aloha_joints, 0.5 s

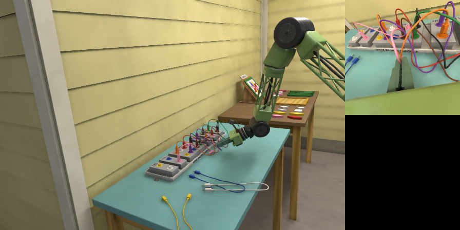R joints 17 42 124 -44 -53 -169, 888 -108 873, 84 33 -44, 37 -93 0, 2. Torso joints 554. Base. Camera 356 1053 1400, 55 -80 -26, -83 -55 -8
[0.292, 0.735, 2.162, -0.768, -0.933, -2.950, 0.02, 0.554, 0.000, 0.000, 0.000]

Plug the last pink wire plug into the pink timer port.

[0.328, 0.692, 2.216, -0.801, -0.946, -2.952, 0.00, 0.554, 0.000, 0.000, 0.000]
